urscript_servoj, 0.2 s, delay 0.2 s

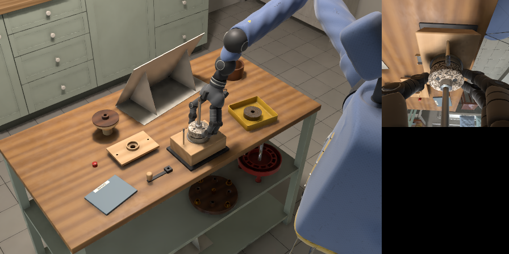R joints 113 50 -116 129 -51 2 12, 645 -127 971, 17 38 -91, -92 40 -1, 70, tips 0 -46 176, 15 46 178, -15 47 178. Torso joints 660. Camera 24 1093 2122, 36 -67 -64, -87 -49 1
servoj([1.9807, 0.8783, -2.0214, 2.2540, -0.8862, 0.0270, 0.2007])
rq_move(137)
set_thumb([0.000, -0.046, 0.176])
set_index([0.015, 0.046, 0.178])
set_middle([-0.015, 0.047, 0.178])
set_torso([0.660])

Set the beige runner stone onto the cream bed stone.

servoj([1.9743, 0.8758, -2.0360, 2.2508, -0.8716, 0.0158, 0.1921])
rq_move(163)
set_thumb([0.000, -0.020, 0.170])
set_index([0.015, 0.026, 0.175])
set_middle([-0.015, 0.026, 0.175])
set_torso([0.661])
